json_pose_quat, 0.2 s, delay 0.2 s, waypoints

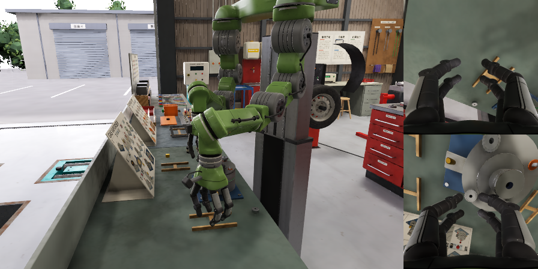R 356 15 133, -1 0 -100, 1 100 0, 27, tips 18 -21 147, 18 22 147, -18 21 147, -18 -22 147. L 514 354 100, -1 0 -100, 18 -98 0, 37, tips 19 27 146, 18 -26 147, -18 -26 147, -18 27 146. Base. Camera 863 918 519, -48 -83 -28, -87 50 -1
{"right": {"position": [0.356, 0.015, 0.133], "rotation": [0.003, -0.003, -1.000, -0.001], "gripper": 0.027, "thumb": [0.018, -0.021, 0.147], "index": [0.018, 0.022, 0.147], "middle": [-0.018, 0.021, 0.147], "ring": [-0.018, -0.022, 0.147]}, "left": {"position": [0.514, 0.354, 0.100], "rotation": [0.001, 0.996, 0.089, -0.003], "gripper": 0.037, "thumb": [0.019, 0.027, 0.146], "index": [0.018, -0.026, 0.147], "middle": [-0.018, -0.026, 0.147], "ring": [-0.018, 0.027, 0.146]}, "base": [0.000, 0.000, 0.000]}

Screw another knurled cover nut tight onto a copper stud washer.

{"right": {"position": [0.357, 0.018, 0.126], "rotation": [0.004, 0.085, -0.996, 0.000], "thumb": [0.019, -0.022, 0.147], "index": [0.018, 0.021, 0.147], "middle": [-0.018, 0.021, 0.146]}, "left": {"gripper": 0.038, "index": [0.018, -0.027, 0.146]}}
